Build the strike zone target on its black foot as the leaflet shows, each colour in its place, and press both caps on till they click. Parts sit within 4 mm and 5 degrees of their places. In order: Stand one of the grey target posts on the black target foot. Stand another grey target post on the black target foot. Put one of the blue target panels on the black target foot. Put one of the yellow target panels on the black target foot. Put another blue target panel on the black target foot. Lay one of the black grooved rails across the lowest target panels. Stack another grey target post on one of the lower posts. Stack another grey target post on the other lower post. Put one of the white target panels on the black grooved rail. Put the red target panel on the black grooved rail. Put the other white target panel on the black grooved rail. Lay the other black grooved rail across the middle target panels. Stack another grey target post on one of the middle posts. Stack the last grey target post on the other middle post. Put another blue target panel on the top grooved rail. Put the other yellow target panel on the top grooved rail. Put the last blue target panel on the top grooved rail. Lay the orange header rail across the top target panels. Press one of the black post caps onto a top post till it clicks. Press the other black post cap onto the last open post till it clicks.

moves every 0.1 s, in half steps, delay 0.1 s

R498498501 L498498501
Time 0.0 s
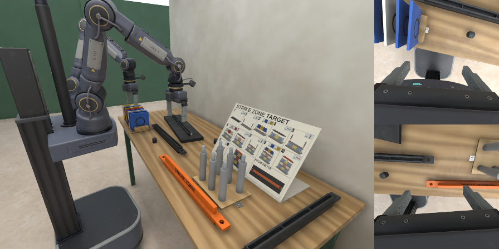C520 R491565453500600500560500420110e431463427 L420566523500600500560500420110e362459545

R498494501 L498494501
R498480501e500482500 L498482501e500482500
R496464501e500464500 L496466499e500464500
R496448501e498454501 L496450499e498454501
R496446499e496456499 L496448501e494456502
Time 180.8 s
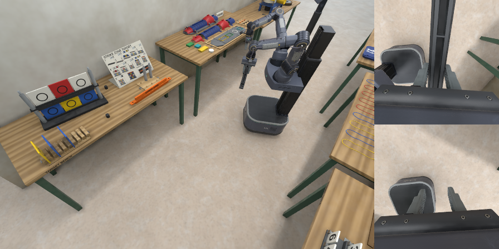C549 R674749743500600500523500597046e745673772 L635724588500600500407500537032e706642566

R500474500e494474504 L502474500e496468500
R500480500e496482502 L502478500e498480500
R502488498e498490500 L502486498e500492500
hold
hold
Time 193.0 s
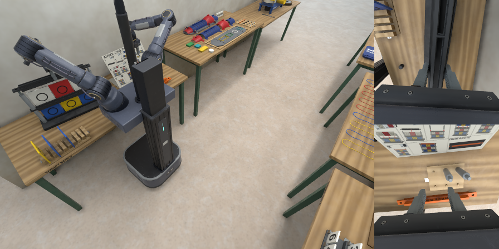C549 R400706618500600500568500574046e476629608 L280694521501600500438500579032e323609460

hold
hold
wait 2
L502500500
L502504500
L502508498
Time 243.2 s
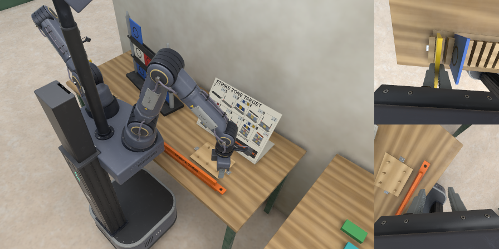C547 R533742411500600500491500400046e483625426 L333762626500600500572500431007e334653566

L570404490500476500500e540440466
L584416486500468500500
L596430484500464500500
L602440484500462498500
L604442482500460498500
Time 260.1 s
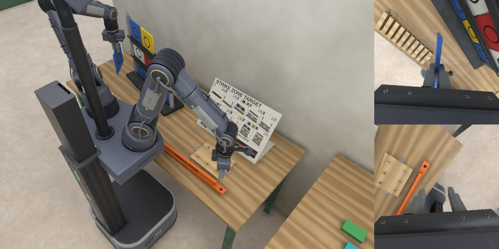C547 R533742411499600500491500400046e483625426 L405720598500600500600500496007e361625545

L606444470500460500500e510512538
L604444470500462498500e516516548
L606442470500462498500
L608442468500460498500
L608444468500460498500
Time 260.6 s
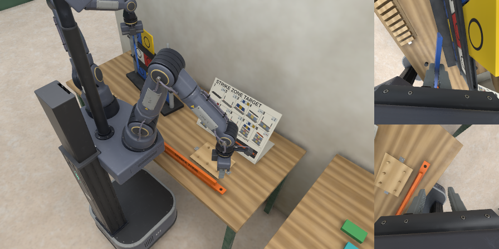C547 R533742411499600500491500400046e483625426 L430706591500600500596500527007e364628554

L606446468500460498500
L596454470500464500500
L568486478500474500500
L538518488500486498500
L514522496500494498500
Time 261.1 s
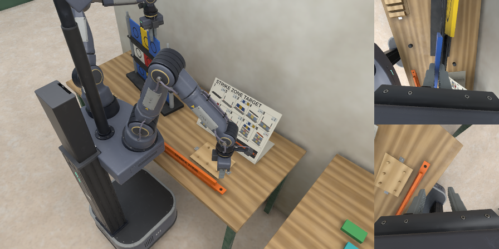C547 R533742411499600500491500400046e483625426 L457696584499600500582501557007e381633566

hold
L496500500
hold
L498498500
L500498502
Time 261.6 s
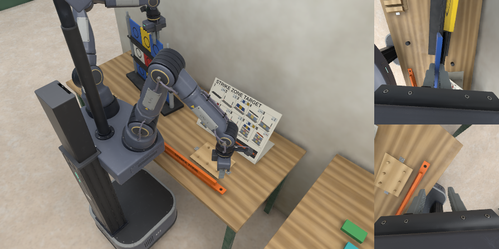C547 R533742411499600500491500400046e483625426 L458698583500600500581500558007e382633566

L504498504
L504500506
L504500506
L504498504
L506498504
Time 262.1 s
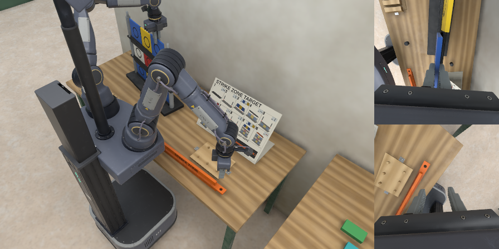C547 R533742411499600500491500400046e483625426 L460698585500600500581500558007e384634567

L506498504
L504498506
L504498506
L504500504
L502504502
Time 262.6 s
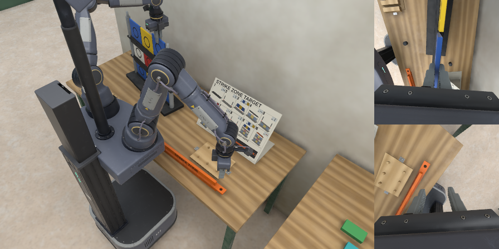C547 R533742411499600500491500400046e483625426 L462698586500600500581500558007e386635568

L498508500
L496510500
L496508500
L498510500e498506508
L498510500
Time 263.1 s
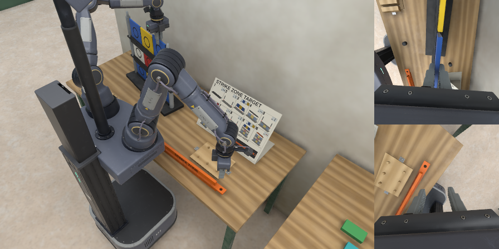C547 R533742411499600500491500400046e483625426 L462701587500600500581500558007e386636569

L498510500
L498508498
L496510498
L496510500
L498510500
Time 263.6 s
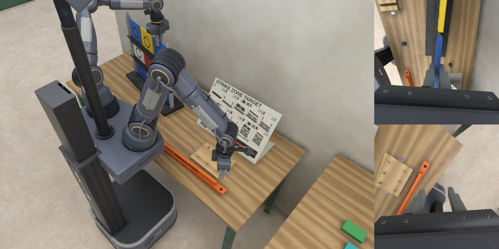C547 R533742411499600500491500400046e483625426 L462704587500600500581500558007e386636570

L498508500
hold
L498498500
hold
hold
hold
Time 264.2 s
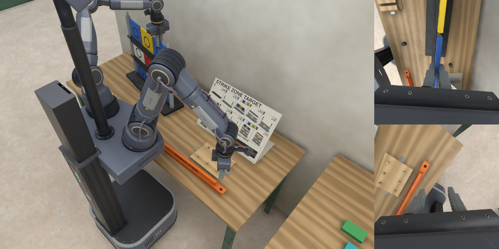C547 R533742411499600500491500400046e483625426 L462704587500600500581500558007e386637570

hold
hold
L498498498500498500515
hold
hold
hold
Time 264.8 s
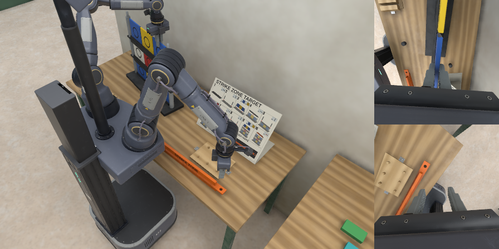C547 R533742411499600500491500400046e483625426 L462704587500600500581500559011e386636570

hold
L496494500
L496472500
L494446500500502500500
L480422500500510500500
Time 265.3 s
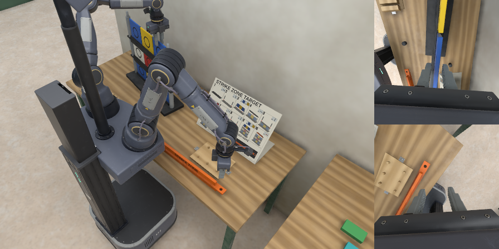C547 R533742411499600500491500400046e483625426 L462699587500600500581500559022e385635569

L460418504500520500500
L434462508500532500500
L416522512500542500500
L408560512500546500500e428488470
L408574512500548500500
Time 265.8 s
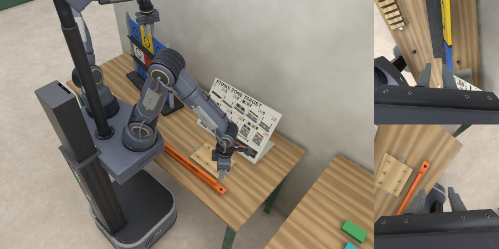C547 R533742411499600500491500400046e483625426 L447693589500600500593500536022e376631563

L410580510500546500500
L410582510500546500500
L412580510500546500500
L412578512500546500500
L412578512500544500500
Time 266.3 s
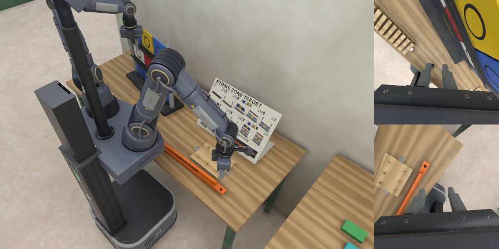C547 R533742411499600500491500400046e483625426 L422716592501600500600499491022e362628552

L412582512502546500500
L416582510502544500500
L426578508500538502500
L448572506500526502500
L476556502500512500500e486522534
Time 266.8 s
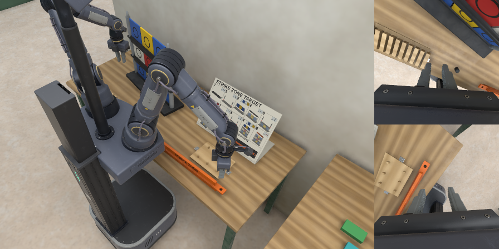C547 R533742411499600500491500400046e483625426 L403737594500600500590500457022e358629553

L494530500
hold
hold
L498498498
hold
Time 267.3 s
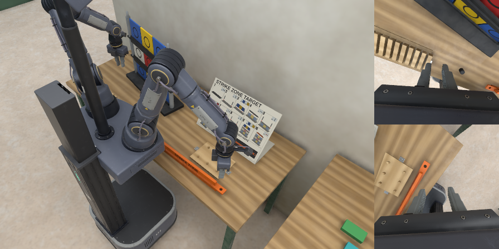C547 R533742411499600500491500400046e483625426 L402741594500600500590500456022e357631556

B499506500
B498517499
B497529499
B495540499
B494549499
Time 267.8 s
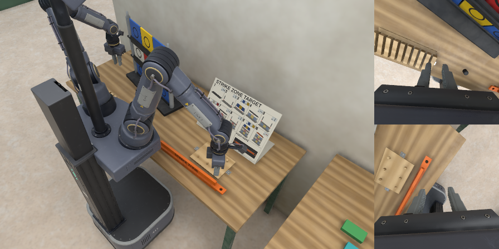C547 R524742417499600500491500400046e474625432 L394741601500600500590500456022e348631563

B493557498
B492562498
B492566498
B492566498
B492567498
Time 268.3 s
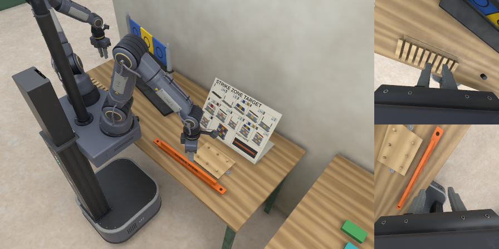C547 R501742434499600500490500401046e454625447 L371741618500600500590500455022e328631578

B492562498
B493556498
B494549499
B495540499
B497528499
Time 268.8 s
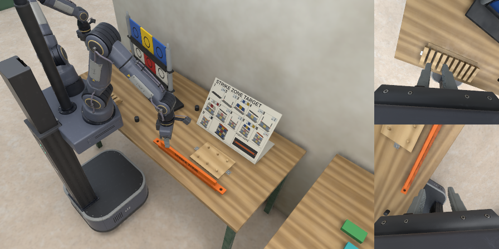C547 R474741453500600500489500401046e425625468 L346742638501600500589499455022e301631600

B498516499
hold
hold
hold
hold
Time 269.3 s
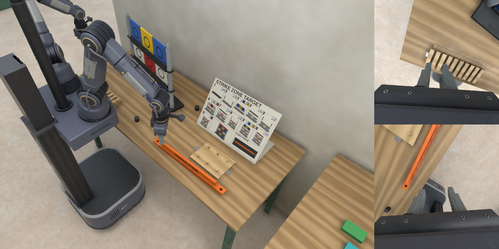C547 R472742454499600500489500401046e422625471 L344741640500600500589500455022e298631602

hold
R518512496500510500488
R542528492500520500500
R568544490500532500500
R584552488500540498500
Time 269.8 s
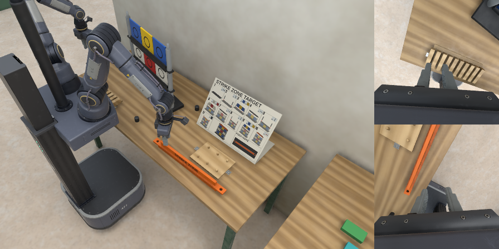C547 R477745454499600500480500402034e427627470 L343741640500600500589500455022e298631602

R592558488500544498500
R592558488500544500500
R592558488500544500500
R586554488498542498500
R570544488498534498500
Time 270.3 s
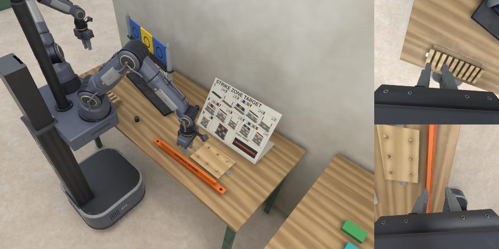C547 R502761451499600500443500418034e450643470 L344741640500600500589500455022e298631602

R548530492500524498500
R524514496
R506504498500504498500
hold
hold
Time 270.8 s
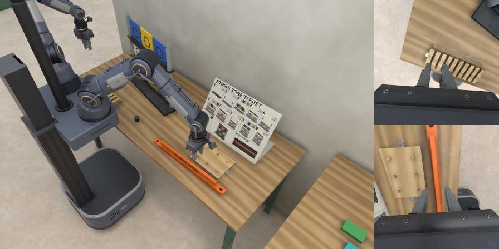C547 R511767449500600500432500427034e459653471 L344741640500600500589500455022e298631602

hold
hold
R500498498
hold
R498498498
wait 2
R488514510
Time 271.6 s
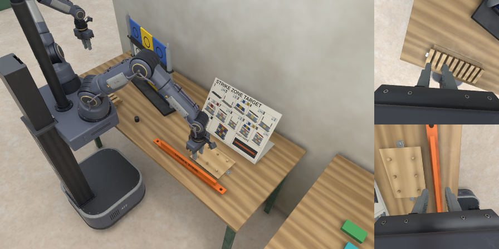C547 R511767449500600500432500427034e459653470 L344741640500600500589500455022e298631602

R476532522
R462550534
R456560542
R456568542
R460570538
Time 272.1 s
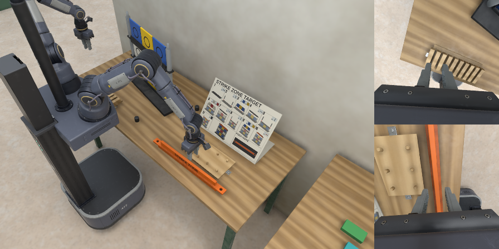C547 R504776456500600500432500427034e461654472 L344741640500600500589500455022e298631602

R472572526
R484574514
R494562502
R498550500500500500473
R498528498
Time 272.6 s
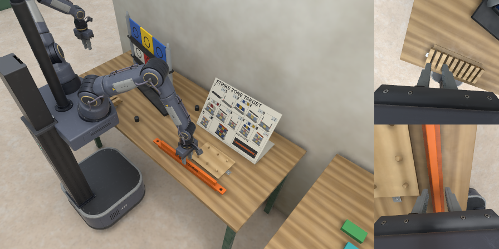C547 R498797462500600500432500427034e469667473 L344741640500600500589500455022e298631602

hold
R498500500
hold
hold
hold
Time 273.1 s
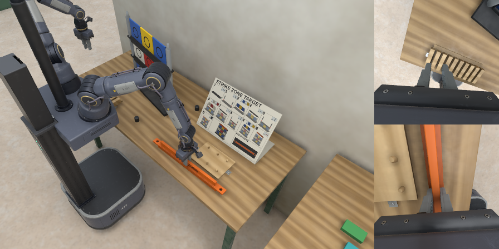C547 R498799462500600500432500427014e469669473 L344741640500600500589500455022e298631602

hold
R498470502
R496440506
R490410520
R480394540500502500500
R472400566500504500500
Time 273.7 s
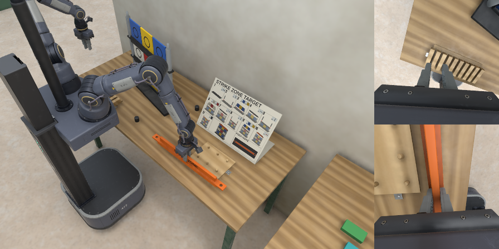C547 R497786465500600500432500427014e463655477 L344741640500600500589500455022e298631602

R464412584500504500500
R458426592500504500500
R458426594
R458428592500502500500
R458426596500504500500
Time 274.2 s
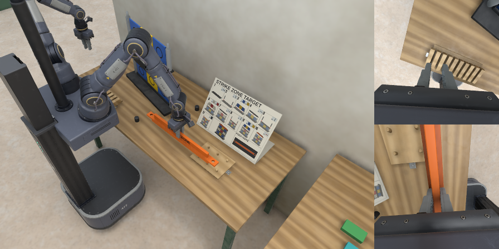C547 R488767485501600500430500429014e451639488 L344741640500600500589500455022e298631602

R458428596e434452520
R458426598502502500500
R458428596502502500500
R458428596500504502500
R460426598500504502500
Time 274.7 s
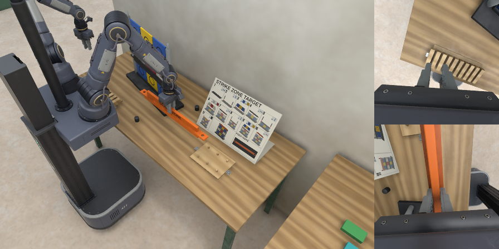C547 R476746512501600500427500431014e430625493 L344741640500600500589500455022e298631602

R460428594500504500500
R460428594
R458430594502504500500
R458428596
R458428594500502500500
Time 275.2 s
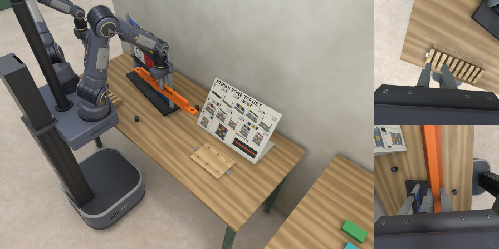C547 R466728537501600500424500434014e421622493 L344741640500600500589500455022e298631602

R460428596500502500500
R460428596500504500500
R460428592502504500500
R458428594502504500500
R458428594
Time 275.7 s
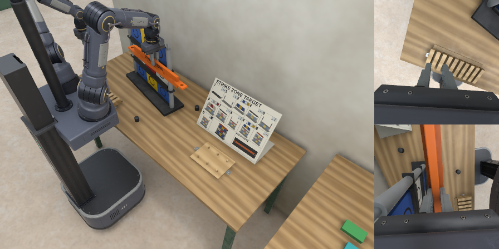C547 R455709562501600500422500437014e418621501 L344741640500600500589500455022e298631602

R458428594500502500500
R458426594500504500500
R460428594
R460430592502502500500
R460430592502502500500
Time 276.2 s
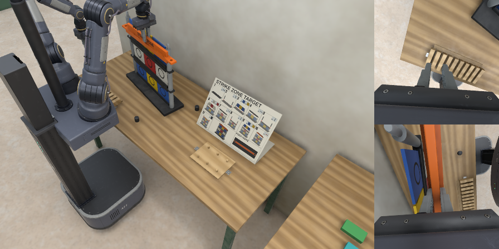C547 R444691588501600499421500439014e414624518 L343742640500600500589500455022e298631602

R460432594502504500500
R464446588502504500500
R474488560
R488526526
R498528502
